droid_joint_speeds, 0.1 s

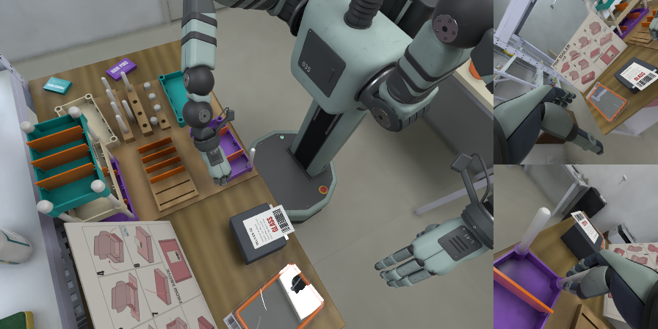R joints 115 8 53 90 17 -23 -76, 473 78 869, -4 -1 -100, 10 100 -1, 5, tips 12 29 105, 18 47 106, 3 46 105, -10 41 102. L joints 160 -3 -86 109 -76 -30 -19, 341 447 1118, 0 0 -100, -100 0 0, 81, tips 13 10 103, 18 -89 104, 3 -89 105, -11 -90 102. Torso joints 651. Base. Camera 631 345 1576, -30 -33 -90, -84 54 8

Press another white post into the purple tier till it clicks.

[-0.06, -0.02, -0.03, -0.01, -0.03, 0.04, -0.03, 1.00, 0.001, 0.011, -0.006, 0.000, 0.000, 0.000, 0.000, 0.000, 0.000, 0.000, 0.000, 0.000, 0.00, 0.00, 0.00, 0.00, 0.00, 0.00, 0.00, 0.00, 0.000, 0.000, 0.000, 0.000, 0.000, 0.000, 0.000, 0.000, 0.000, 0.000, 0.000, 0.000, 0.000, 0.000, 0.000, 0.00]
